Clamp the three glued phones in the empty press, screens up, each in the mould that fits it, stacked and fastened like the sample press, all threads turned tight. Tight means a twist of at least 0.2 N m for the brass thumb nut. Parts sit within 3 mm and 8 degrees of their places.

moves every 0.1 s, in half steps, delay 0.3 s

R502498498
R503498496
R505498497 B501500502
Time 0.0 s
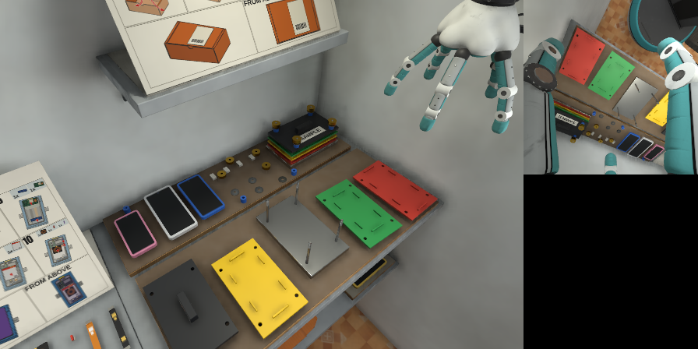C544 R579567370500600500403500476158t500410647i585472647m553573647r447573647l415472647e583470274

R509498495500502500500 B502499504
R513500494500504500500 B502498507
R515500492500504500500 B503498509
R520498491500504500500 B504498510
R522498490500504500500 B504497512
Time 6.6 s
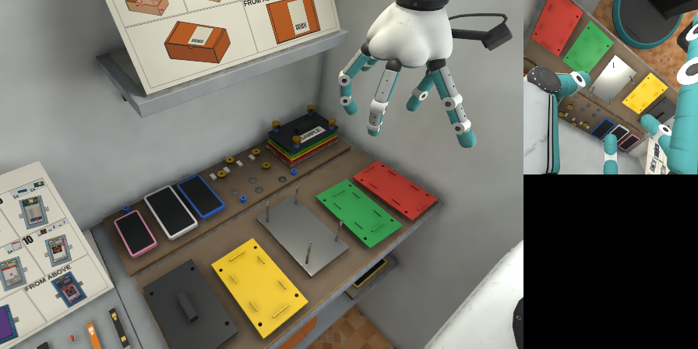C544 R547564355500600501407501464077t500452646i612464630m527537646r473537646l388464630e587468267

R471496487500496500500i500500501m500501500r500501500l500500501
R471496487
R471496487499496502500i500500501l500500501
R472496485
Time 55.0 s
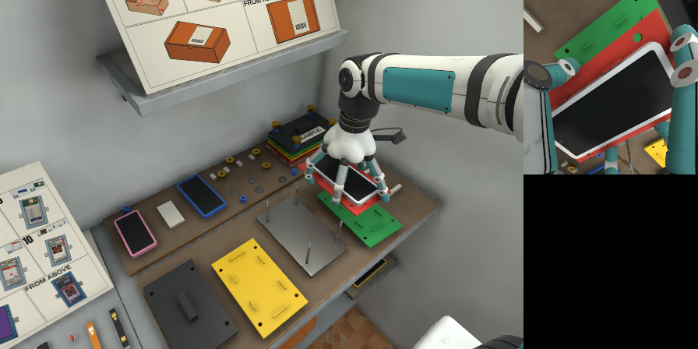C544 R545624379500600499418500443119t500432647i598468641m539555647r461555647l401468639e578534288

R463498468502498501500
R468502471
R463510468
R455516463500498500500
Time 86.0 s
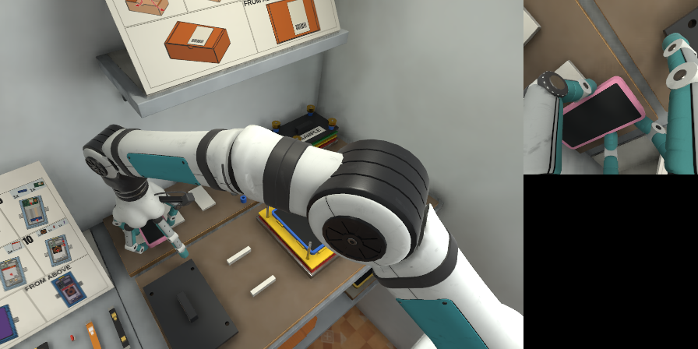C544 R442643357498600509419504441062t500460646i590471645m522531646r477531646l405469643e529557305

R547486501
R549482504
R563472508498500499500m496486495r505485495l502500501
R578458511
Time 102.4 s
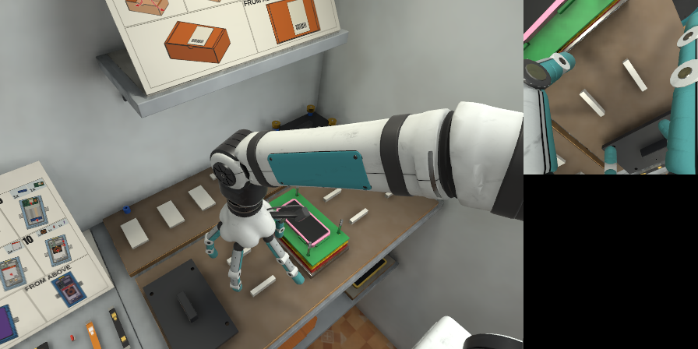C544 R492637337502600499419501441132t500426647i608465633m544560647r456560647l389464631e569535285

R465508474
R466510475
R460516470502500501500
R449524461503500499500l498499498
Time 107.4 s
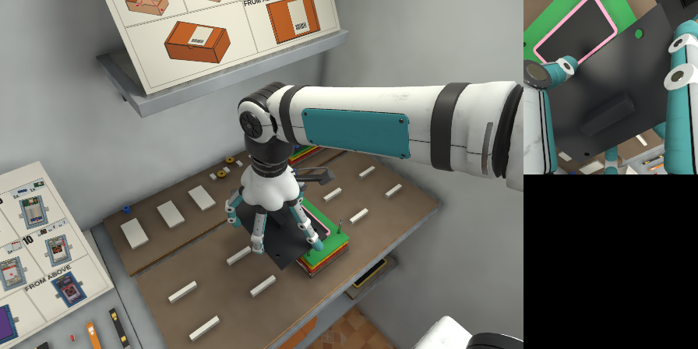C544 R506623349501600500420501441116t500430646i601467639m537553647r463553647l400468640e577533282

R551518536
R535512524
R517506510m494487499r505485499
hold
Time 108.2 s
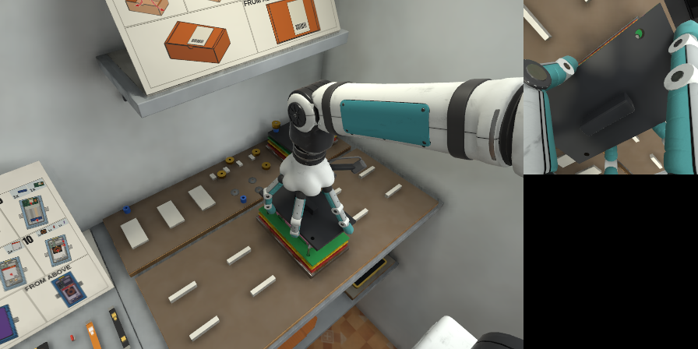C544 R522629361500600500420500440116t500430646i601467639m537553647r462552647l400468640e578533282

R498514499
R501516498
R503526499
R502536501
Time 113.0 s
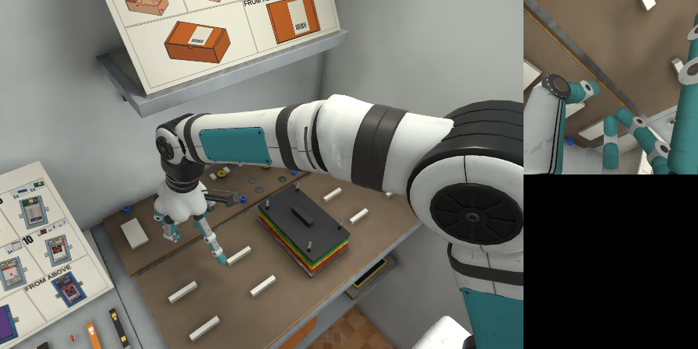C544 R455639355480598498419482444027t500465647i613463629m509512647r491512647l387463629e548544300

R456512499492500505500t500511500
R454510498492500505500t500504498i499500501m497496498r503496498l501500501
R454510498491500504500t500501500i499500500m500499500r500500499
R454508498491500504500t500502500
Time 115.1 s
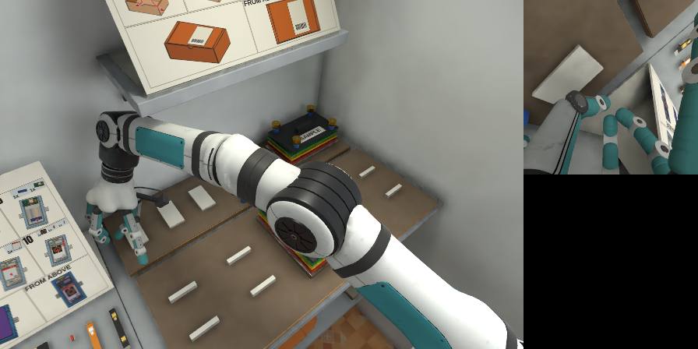C544 R416643355471590467422458454012t500486646i613463629m508512646r492511646l391463632e519577319

R504514500505496496500l492499492
R506512501505496496500
R511506497499502497500l492498491
R517498492497508498500l492497490
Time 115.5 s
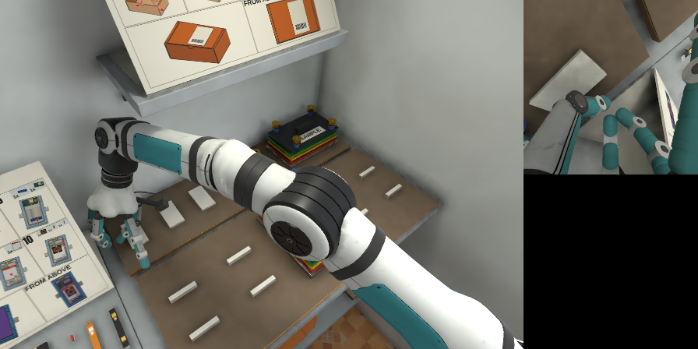C544 R416648354475591468421461452012t500486646i613463629m508512646r492511646l391466633e517579319

R525492487496512495500l494497493
R528492485499512490500l499498498
R532494487500508488500l500499500
R531496488498502492500
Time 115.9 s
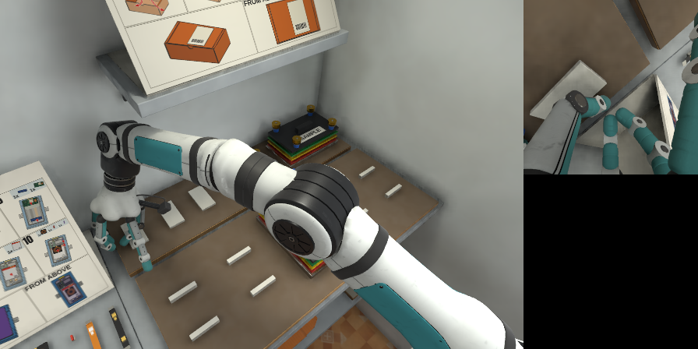C544 R418648353475591468419463456012t500486646i613463629m508512646r492511646l387465629e518577318

R531496491499498494500
R534498495502494497500
R533498497504490498500
R530502497504488498500
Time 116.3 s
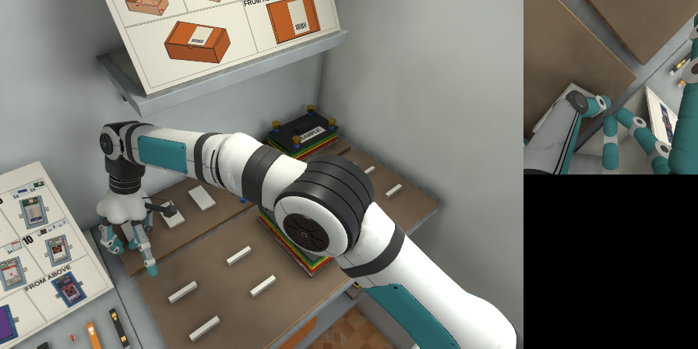C544 R425648350481593468414468460012t500486646i613463629m508512646r492511646l387464630e522571316

R518500497504492498500
hold
hold
R503498499
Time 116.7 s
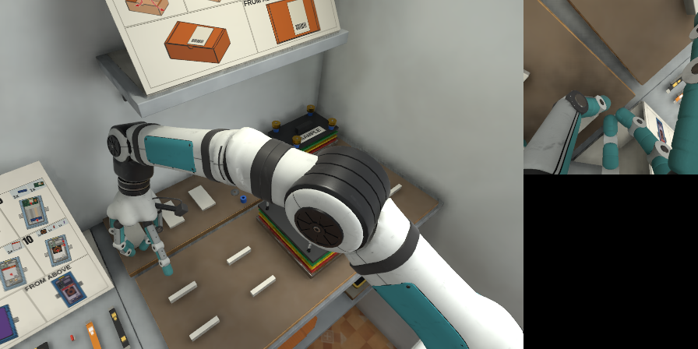C544 R431648350484594469417471453012t500486646i613463629m508512646r492511646l387464629e524567314

hold
hold
hold
R506490501504492500500
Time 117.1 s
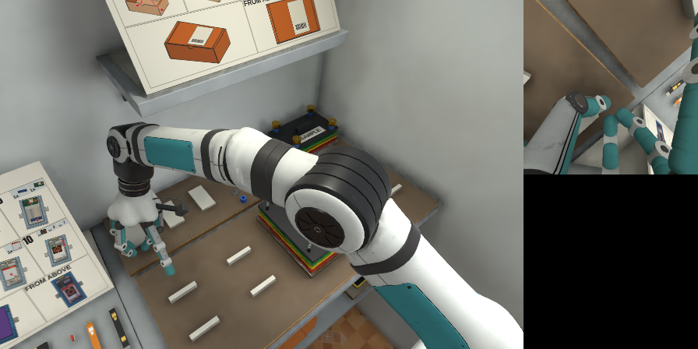C544 R431648350485594470417471453012t500486646i613463629m508512646r492511646l387464629e524567314

R507484504510484499500
R505482503511488497500
R503486502508498498500
R494492501506512499500
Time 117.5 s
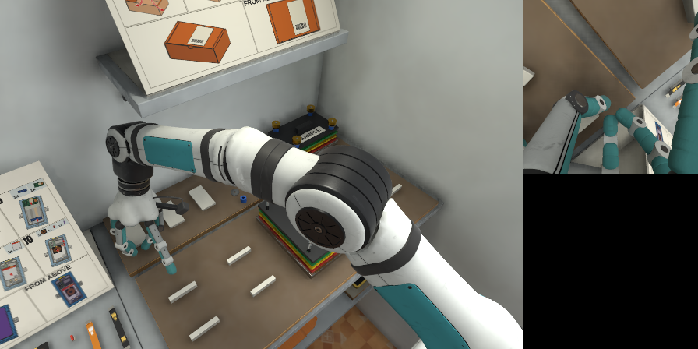C544 R432647350486595471419472449012t500486646i613463629m508512646r492511646l387464629e524567314

R485496502501524498500
R481494505497528498500
R482490506497524498500
R491492504498514499500
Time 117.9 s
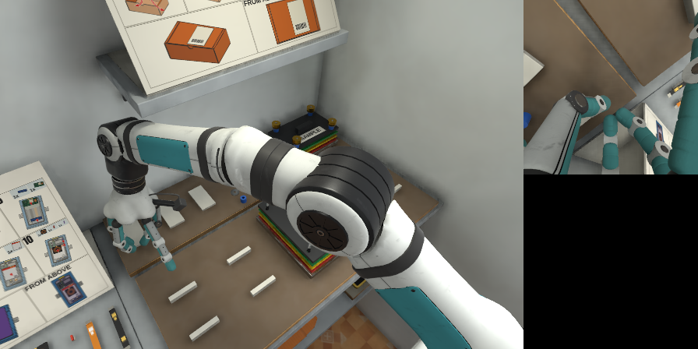C544 R430645351487596477417477450012t500486646i613463629m508512646r492511646l387464629e524566313

hold
R503496499500502500500
hold
hold
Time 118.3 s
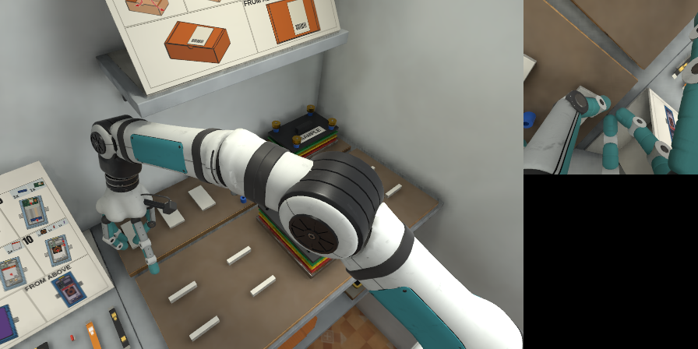C544 R427645352485596477410477462012t500486646i613463629m508512646r492511646l387464629e522568313

R494502501501504506500
R485506505499510509500
R481498507499512506500
R482490510497510501500
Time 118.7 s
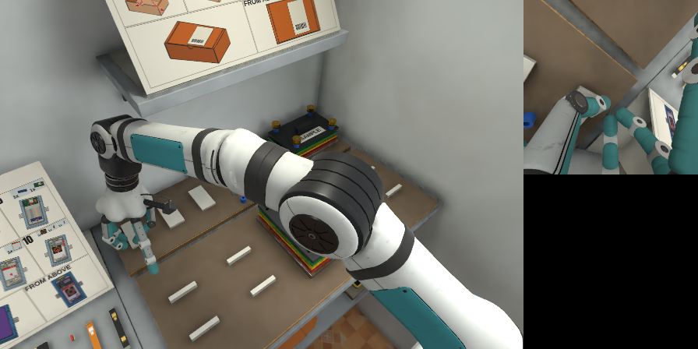C544 R426645352483596478410476464012t500486646i613463629m508512646r492511646l387464629e522568313

R490490505
R499496502
hold
hold
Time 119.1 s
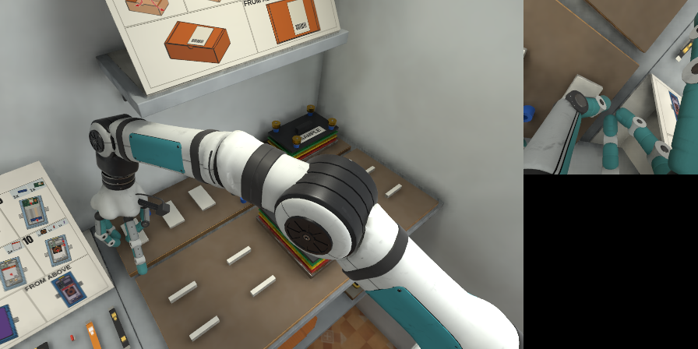C544 R422644354480595477408474471012t500486646i613463629m508512646r492511646l387464629e521571315

hold
hold
R511506502497500498500
R518512504492500498500
R516518505494500499500
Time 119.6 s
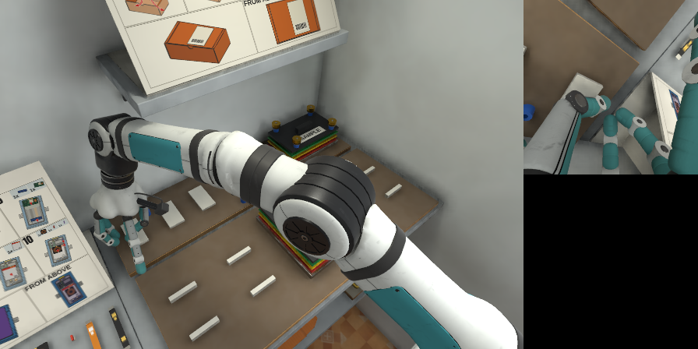C544 R422644354480595477408474470012t500486646i613463629m508512646r492511646l387464629e521571315

R509518501497500498500
R505510489499506497500
R503502480500510496500
R507496476
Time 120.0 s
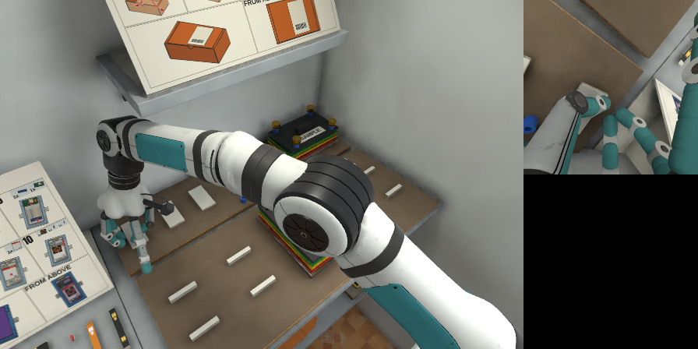C544 R425647354482595474408474471012t500486646i613463629m508512646r492511646l387464629e521572316

R514498478
R514496478
R515498476
R515496476
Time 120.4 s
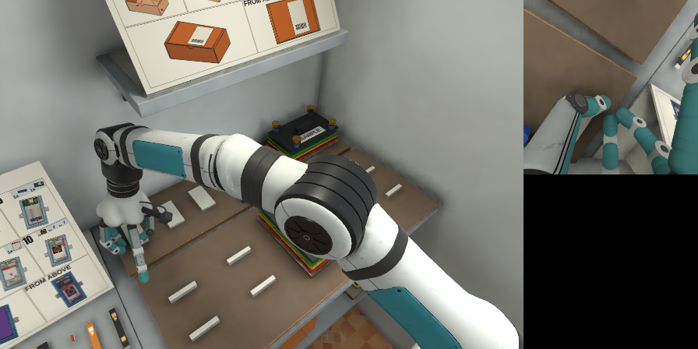C544 R425648351483595474406476476012t500486646i613463629m508512646r492511646l387464629e521570314

R515496479
R510498487
hold
hold
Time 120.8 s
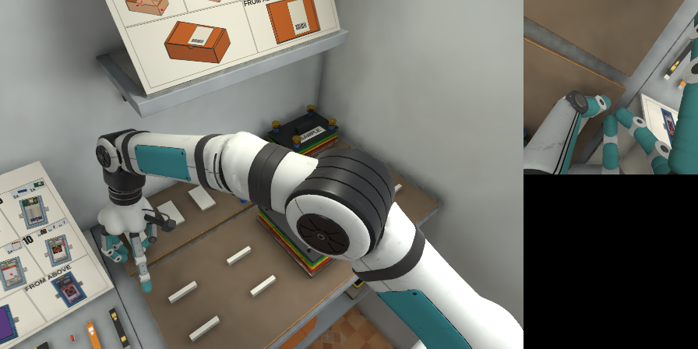C544 R428648346483595474406476476012t500486646i613463629m508512646r492511646l387464629e524565311

hold
R503496499500502500500
hold
R501492503500500500500
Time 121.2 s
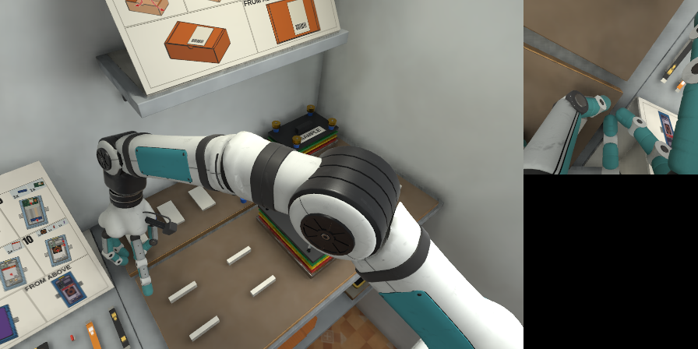C544 R429648345483595474406476476012t500486646i613463629m508512646r492511646l387464629e525564310

R499486506
R498480508503500499500t500496500m502503500r498504500
R500476504507502497500t500494500m504505500r496506500
R504484509507508493500
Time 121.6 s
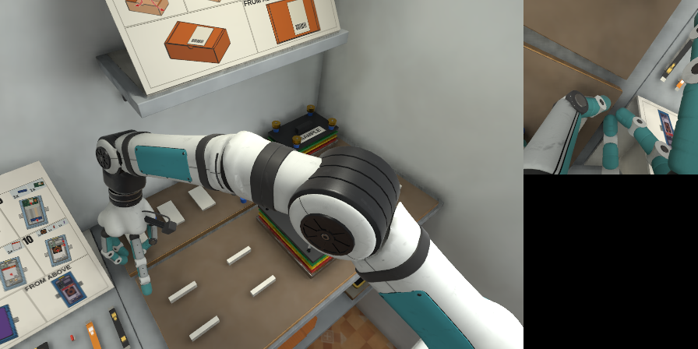C544 R428648345483595474406477476012t500486646i613463629m508512646r492511646l387464629e525564310

R504500524507518488500
R509514543510532487500
R515514559515546488500
R520508559517546492500
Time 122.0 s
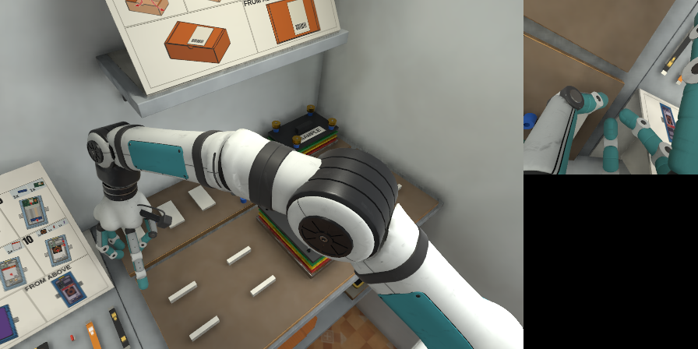C544 R428644347486597479404481479023t500480646i613463629m512516646r488516646l387464629e524564310

R516502547515536495500
R514500539512530496500
R511498542512532496500
R510494541510530495500
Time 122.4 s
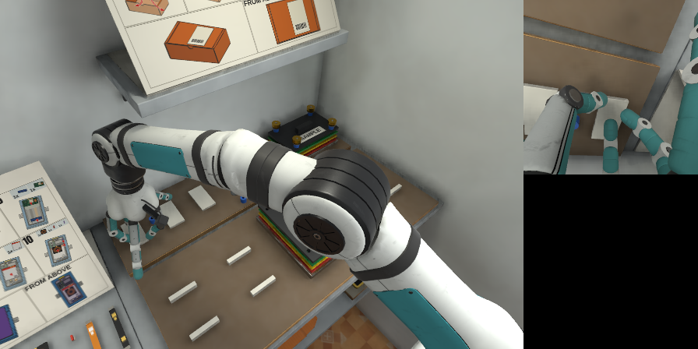C544 R431648360489599493401490508025t500480646i613463629m512517646r488517646l387464629e523566312

R508490536508526495500
R508492526505518496500
hold
hold
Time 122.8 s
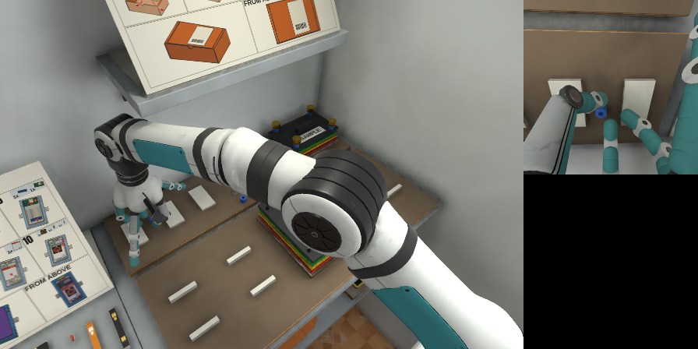C544 R433647369493600502405492530025t500480646i613463629m512517646r488517646l387464629e523567313

hold
hold
R499508506498500496500
R498518511494500494500
R499526509495500492500
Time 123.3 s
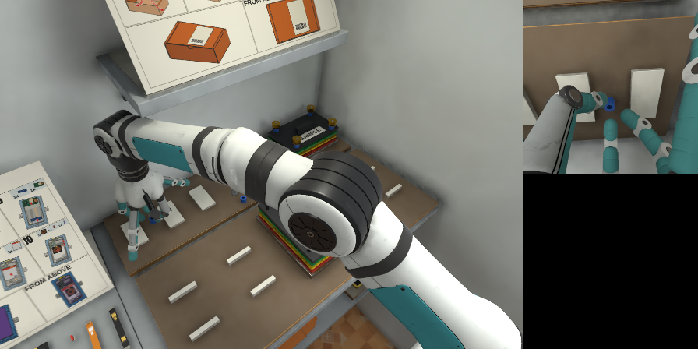C544 R433647371494600504407493535025t500480646i613463629m512517646r488517646l387464629e522569314

R501522503495500492500t500501500m499499500
R501514498t500505500m497496500r502497500
hold
Rt500505500m497496500r502497500
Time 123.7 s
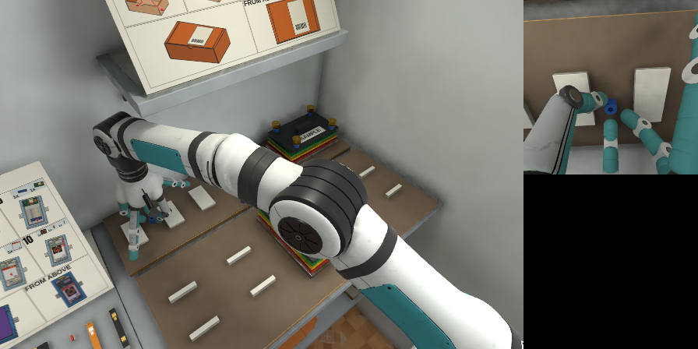C544 R433650373498600501406498535025t500480646i613463629m512517646r488517646l387464629e519575317

Rt500505500m497496500r503497500
Rt500505500m497495499r503497500
Rt500505500m496495499r503496500
Rt500500499m496494499r499500500
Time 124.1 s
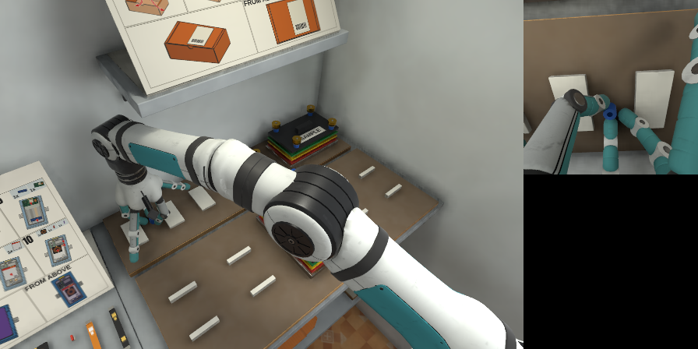C544 R432652373500600500406500535018t500485646i613463629m510514647r489514646l387464629e518577318

Rt500503498m498497498r501498498
Rt500506496i497501503m496495496r503495497l502500502
R504500500t500510495i494502505m495493495r506493496l506501505
R504484500502500504500i494502505m495493495l508502507
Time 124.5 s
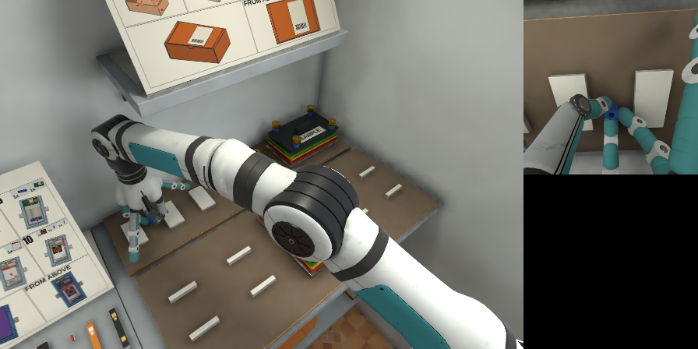C544 R432652373500600500406500535013t500487647i613463629m509512648r490513647l387464629e518577318

R507470500506500509500i494502505
R519470495512500512500i494502505l506502505
R533480492514500511500i494502505m495494496l506502505
R554488493514500511500i494502504
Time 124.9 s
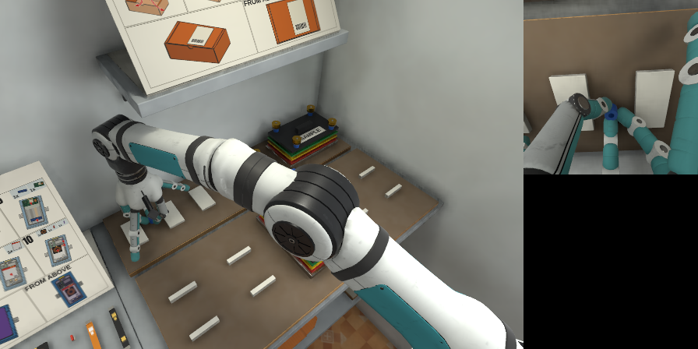C544 R432651373499600501406499535011t500489646i608465633m509511647r491512647l392465633e519576317

R567496494510500511500i494502504
R560498497i493502504l502501501
R548498499497500501500i493502504
R551496501494500499500i494502503l502501501
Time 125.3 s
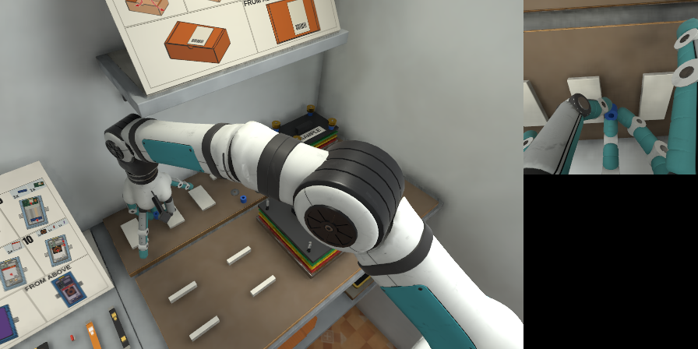C544 R439647372491599510407488534011t500489646i601467639m509511647r491512647l398467639e528561312

R567490501493498496500i495502503l504501502
R589480501496500495500i496501502r505493495l505502503
R604472499499500494500
R610462497503500495500l505502502
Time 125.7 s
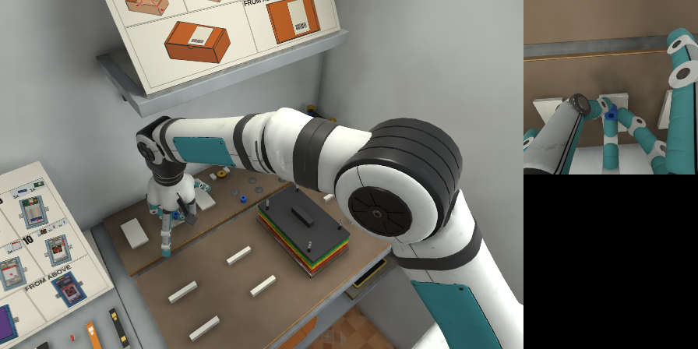C544 R450647372488599510407485534011t500489646i594470643m508511647r491512647l401468640e537553309

R608454496505500496500
R602446499500500496500r505494496l503501502
R597442503495500492500l503501501
R583448506492500490500
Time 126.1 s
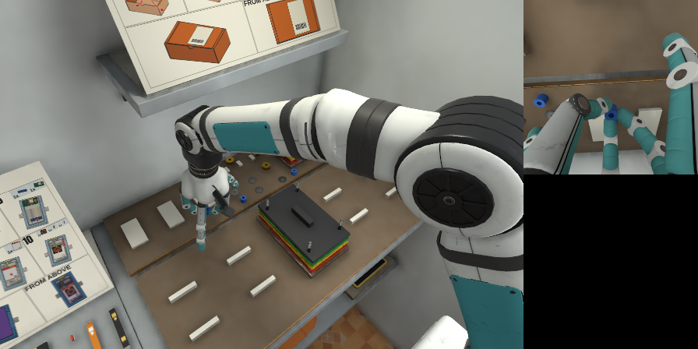C544 R471642372491599509407488534011t500489646i590471645m508511647r491512646l406470643e550544304

R567458506491500492500
R549472504493500493500
R539482501493500493500
R536492499494500494500
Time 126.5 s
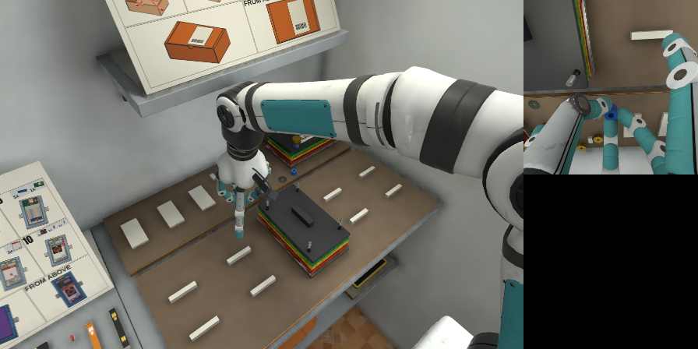C544 R492630372495600507406493534011t500489646i590471645m508511647r491512646l411471645e562538297

R536496499493500496500
R524498499
hold
hold
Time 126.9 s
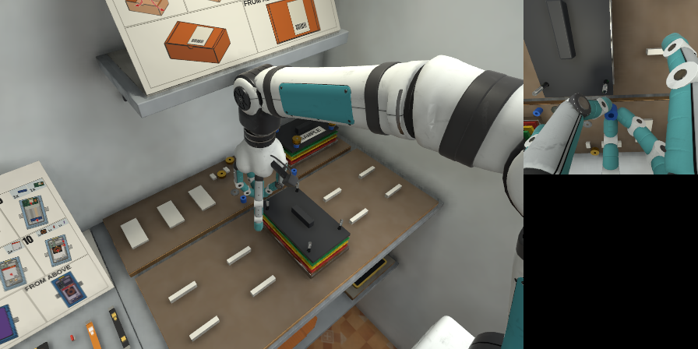C544 R502627372499600501406499534011t500489646i590471645m508511647r491512646l411471645e566537296

hold
R506500487
R509502477
R508502484
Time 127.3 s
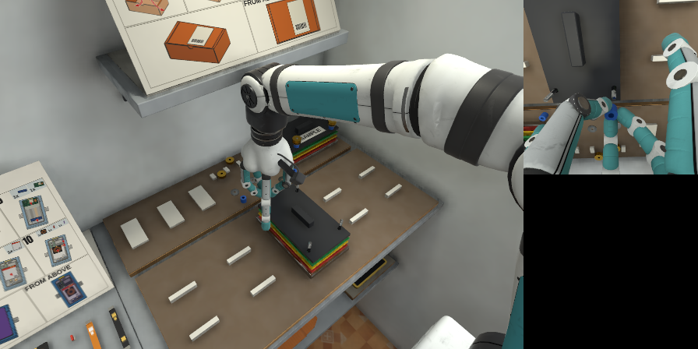C544 R503627372500600500406500534011t500489646i590471645m508511647r491512646l411471645e566537296

R504504493
R502506501
R502506501
R502506501
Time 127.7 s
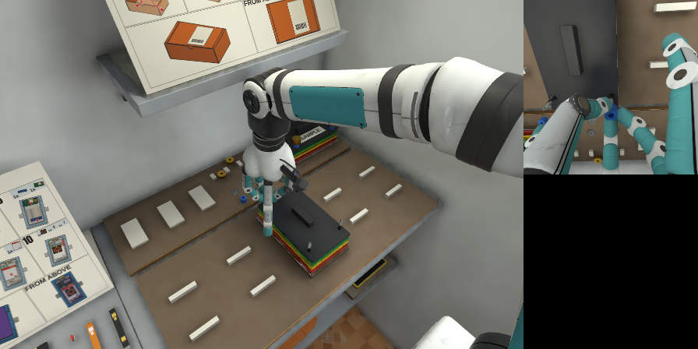C544 R504627369500600500406500534011t500489646i590471645m508511647r491512646l411471645e567536294

R502506501
R503516499
R503526499
R503530499
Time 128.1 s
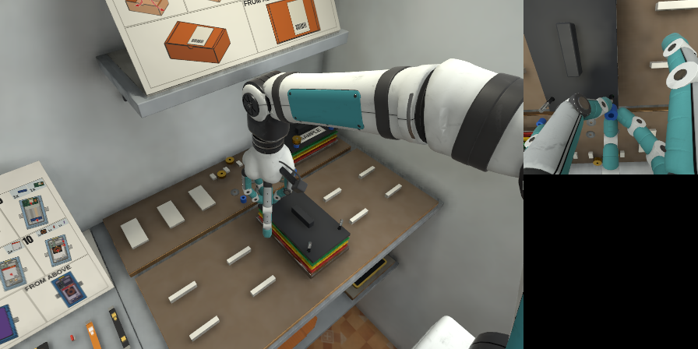C544 R504629369500600500406500534011t500489646i590471645m508511647r491512646l411471645e567536295

R503526499t500507496m496496497r504496497
R504518498t500502499m499499499r501499499
Rt500499500m500501500r500501500
hold
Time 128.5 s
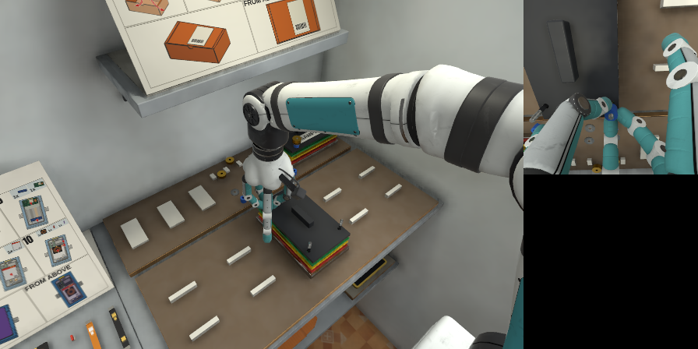C544 R504635369500600500406500534011t500489646i590471645m509511647r491512646l411471645e566537296

Rt500499500m501501500r500501500
Rr499501500
Rt500496500i503499499m502502500r498502500l497499499
Rt500493500i509497495m503504500r497504500l490497495
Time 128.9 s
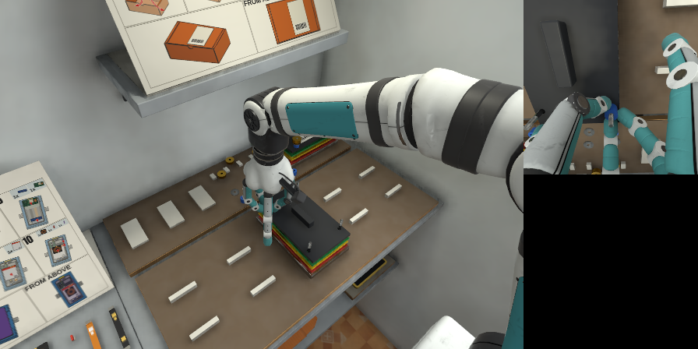C544 R504636369500600500406500534014t500487647i590471645m509513647r490513647l411471645e566537296

Ri513496492l487496493
Ri513496492m501502500r499502500l487496492
Ri512496491l488496491
R503488499i510497492r500499500l490496492
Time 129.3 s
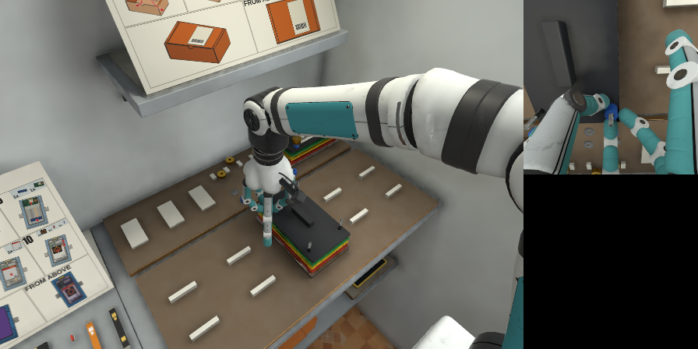C544 R504636369500600500406500534022t500482647i595469642m511515647r488516646l406470642e566537296

R503472499i507498494l492497494
R502462504
R502462508502502501500i502499498l497499498
R502472520504502500500
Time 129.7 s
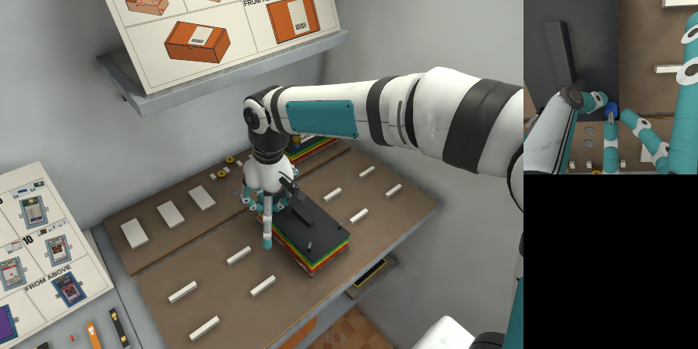C544 R504633369500600500406500534025t500480647i610464631m512517647r488517646l390464632e566537296

R500488531508500502500
R497504536510500504500i501500499
R492514532510500504500
R480528532509500505500
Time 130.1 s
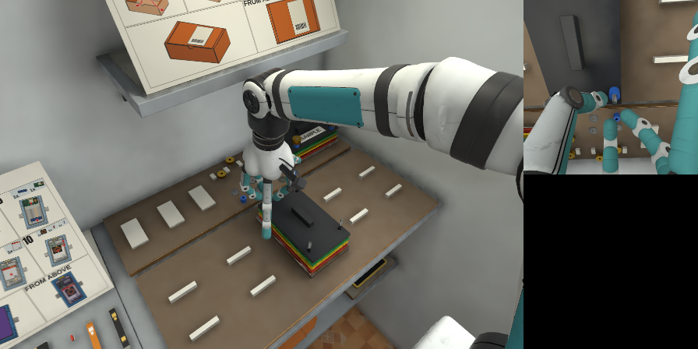C544 R504628372500600502406499535025t500480647i612463630m512517647r488516646l388464630e567537295

R466546536509500508500
R461552537
R461550532499500502500
R469540523494500499500
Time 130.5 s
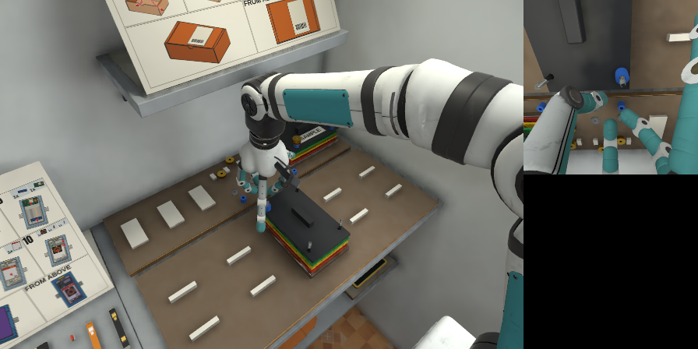C544 R499634381496599510406492535025t500480647i613463629m512517647r488516646l389464631e563539301

R478526517490500496500
R483518513491500495500
R482518515490500494500
R486514510491500495500
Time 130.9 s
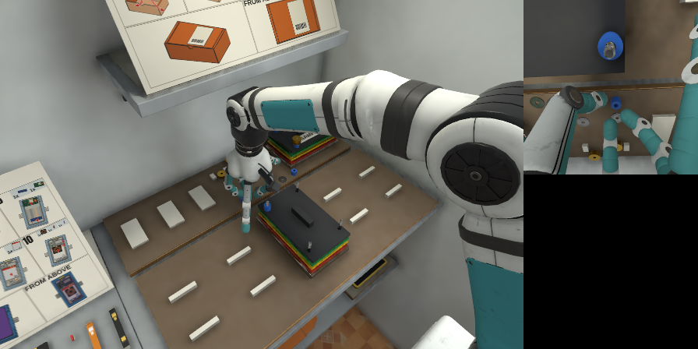C544 R492643387497600506406495535025t500480647i613463629m512517647r488516646l389464631e555545310

hold
R503498499
hold
hold
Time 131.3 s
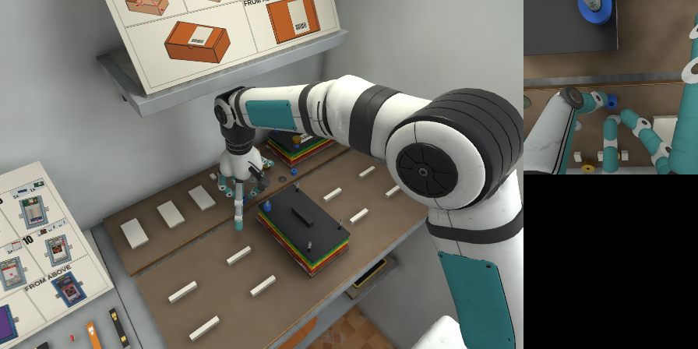C544 R488647389501600500406501535025t500480647i613463629m512517647r488516646l389464631e550549315

R502506501
R500518500
R501526498
R503524499t500501500
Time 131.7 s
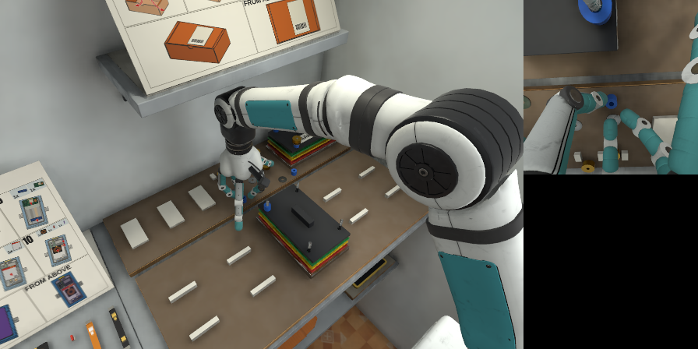C544 R489646389500600500406500535025t500480647i613463629m512517647r488516646l389464631e550549315

R503514499t500504500m498497500r502497500
R503504499t500505500m497496500r503496500
Rt500506500m497496500r503496500
Rt500506500m496495500r503496500
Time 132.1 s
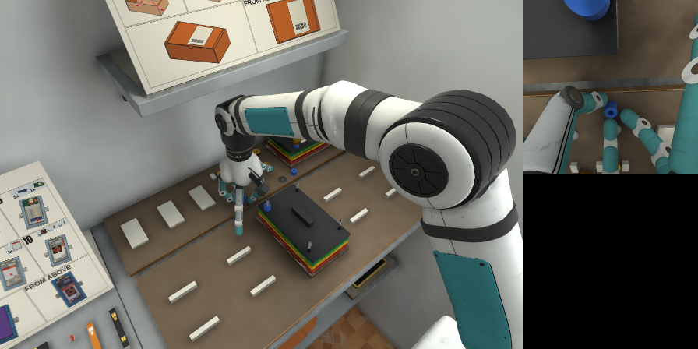C544 R488652389500600500406500535023t500481647i613463629m512516647r488516647l389464631e549550317

Rt500506500m496495499r503496500
Rt500506500m496494499r504496500
Rt500503499m498497498r502498499
Rt500506496i498501502m496495497r503496497l500500499
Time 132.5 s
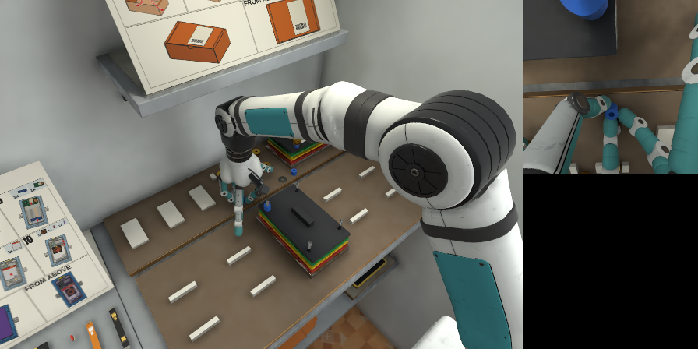C544 R488652389500600500406500535014t500487647i613463629m510513648r491512647l389464631e549550316

Rt500509494i494502505m494492495r505493495l503501502
Rt500510493m494491494r505492494l506502505
R503492499t500509494i494502505l506502505
R504478500i494502505l504501503
